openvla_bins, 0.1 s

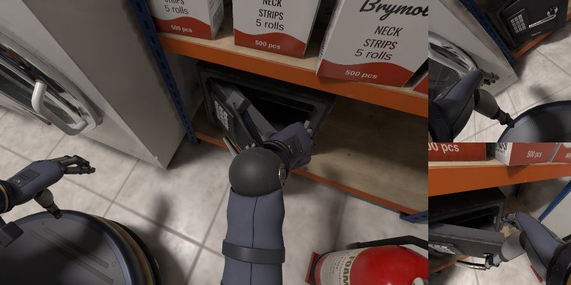R 128 -8 518, -10 1 100, 93 -37 9, 96, tips 15 -10 124, 22 104 124, 4 104 126, -13 105 122, -28 103 103. L -326 112 557, 11 45 89, -41 83 -37, 96, tips 15 12 123, 21 -106 124, 4 -106 125, -13 -107 122, -28 -104 102. Camera 855, -11 -45 -89

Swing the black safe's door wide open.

128 132 139 128 128 127 255 128 128 128 128 128 128 128 128 128 128 128 128 128 128 128 128 128 128 128 128 128 255 128 128 128 128 128 128 128 128 128 128 128 128 128 128 128
